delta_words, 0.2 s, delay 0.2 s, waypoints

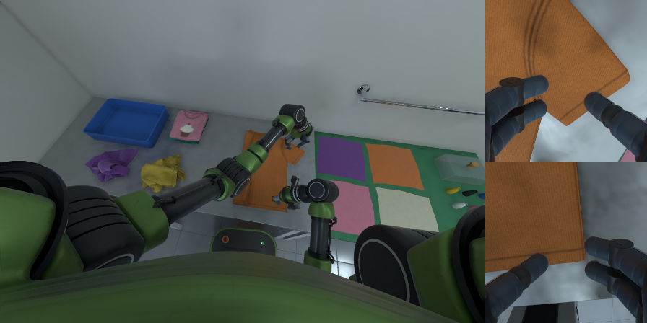R 182 733 179, 0 100 0, 98 0 -19, 30, tips 0 -24 145, 12 23 146, -12 23 147. L 261 712 468, -1 100 0, 100 1 4, 30, tips 0 24 145, 12 -23 146, -12 -23 147. Base. Head 5 62. Camera 784, 0 88 47, 100 0 0

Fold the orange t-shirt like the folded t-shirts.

R left 3 down 1 near 2 tipaway 0 close 1t500500500i500500500m500500500 L right 49 down 16 near 5 ccw 2 open 1t500499500i500499500m500501500 B499500500 E503500
